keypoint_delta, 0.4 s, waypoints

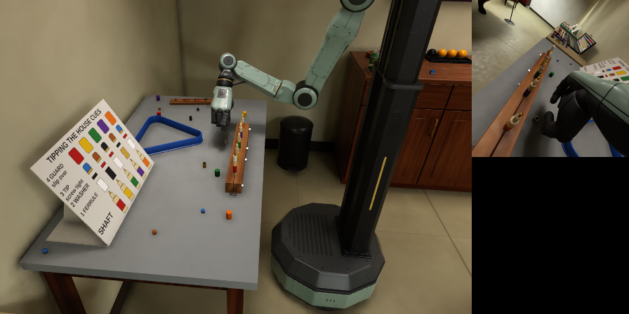R -38 688 1249, -1 100 -4, -19 -4 -98, 12, tips 22 35 129, 23 78 131, 8 53 89, -13 48 80. Base. Camera 767, 0 55 83, 100 -1 0

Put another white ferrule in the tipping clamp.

R498579503499499499506500507t500500500i500500500m500500500r500500500
